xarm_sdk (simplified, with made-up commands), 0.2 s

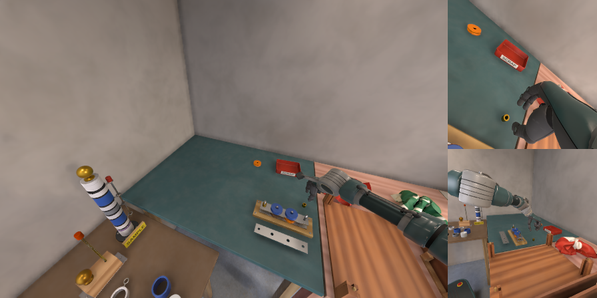R 586 -414 877, -1 0 -100, 91 -41 -1, 32, tips 15 23 124, 24 71 125, 6 71 125, -10 39 63, -22 40 58. Base. Camera 142 -7 1453, 82 -1 -57, -2 -100 0
arm.set_servo_cartesian([586.2, -413.8, 877.0, -179.5, 0.0, 65.7])
arm.set_gripper_position(287)
arm.move_thumb(14.9, 23.3, 124.1)
arm.move_index(23.9, 70.6, 125.0)
arm.move_middle(5.9, 70.7, 125.2)
arm.move_ring(-9.7, 39.3, 62.9)
arm.move_little(-21.9, 39.5, 57.5)
base.move(0.0, 0.0, 0.0)

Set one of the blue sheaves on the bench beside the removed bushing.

arm.set_servo_cartesian([569.5, -389.5, 890.2, -179.4, 0.0, 65.8])
arm.set_gripper_position(532)
arm.move_thumb(14.9, 7.3, 124.1)
arm.move_index(23.9, 86.6, 125.0)
arm.move_middle(5.9, 86.7, 125.2)
arm.move_ring(-9.7, 39.3, 64.9)
arm.move_little(-20.6, 38.8, 59.1)
base.move(-0.1, 0.0, 0.0)
